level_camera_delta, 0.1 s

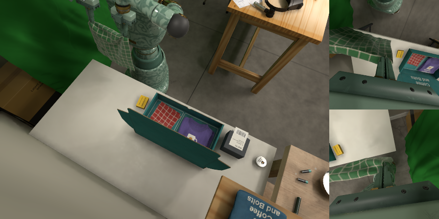R -375 737 837, -10 98 -18, -87 0 49, 2. L -190 736 738, -10 98 -18, 88 0 -48, 2. Base. Camera 1864, 2 92 39, 100 -2 0

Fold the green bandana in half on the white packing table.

R502522502505499497501 L503521502505499497501 B500500500
